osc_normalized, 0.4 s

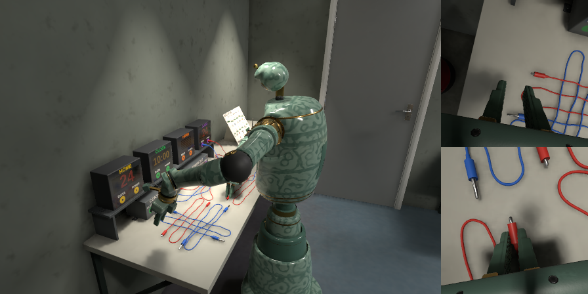R 296 49 17, 4 37 -93, 99 -12 0, 11. L 412 509 137, 38 -1 -92, 0 -100 1, 25. Base. Camera -158 1192 753, 38 -86 -34, -92 -39 -2

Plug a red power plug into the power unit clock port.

[0.000, -0.003, 0.038, 0.000, 0.000, 0.000, 1.00, 0.000, 0.000, 0.000, 0.000, 0.000, 0.000, 0.54, 0.000, 0.000, 0.000]
